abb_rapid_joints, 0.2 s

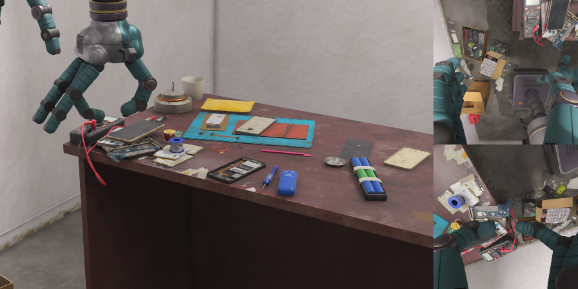R joints -14 72 12 69 -40 53 -107, 774 130 112, 1 0 -100, -89 45 -1, 41, tips 0 -36 207, 37 164 207, 0 33 211, -37 164 207. L joints 6 39 -9 86 -17 52 87, 737 390 276, 0 0 -100, 0 -100 0, 202, tips 0 120 232, 37 -117 234, 0 -117 234, -37 -117 234. Torso joints 194. Camera -418 -849 612, 81 47 -35, 51 -86 2
T_ROB_R: MoveAbsJ [-13.6,72.0,12.1,68.7,-39.7,52.9,-107.0], vmax, fine, tool0;
T_ROB_R: g_MoveTo 41.1;
T_ROB_R: Set_thumb [0.0,-36.0,207.5];
T_ROB_R: Set_index [36.8,163.8,206.5];
T_ROB_R: Set_middle [0.0,33.4,210.5];
T_ROB_R: Set_ring [-36.8,163.8,206.5];
T_ROB_L: MoveAbsJ [6.1,38.7,-9.4,86.2,-17.4,51.9,87.0], vmax, fine, tool0;
T_ROB_L: g_MoveTo 201.7;
T_ROB_L: Set_thumb [0.0,119.6,231.8];
T_ROB_L: Set_index [36.8,-116.9,234.5];
T_ROB_L: Set_middle [0.0,-116.9,234.5];
T_ROB_L: Set_ring [-36.8,-116.9,234.5];
Set_torso [194.4];

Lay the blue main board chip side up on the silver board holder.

T_ROB_R: MoveAbsJ [-13.7,71.7,12.4,68.3,-39.2,54.1,-107.3], vmax, fine, tool0;
T_ROB_R: g_MoveTo 40.9;
T_ROB_R: Set_thumb [0.0,-36.7,207.8];
T_ROB_R: Set_index [36.9,163.5,207.0];
T_ROB_R: Set_middle [0.0,33.2,210.6];
T_ROB_R: Set_ring [-36.9,163.5,207.0];
T_ROB_L: MoveAbsJ [6.1,38.7,-9.5,86.3,-17.4,51.8,87.1], vmax, fine, tool0;
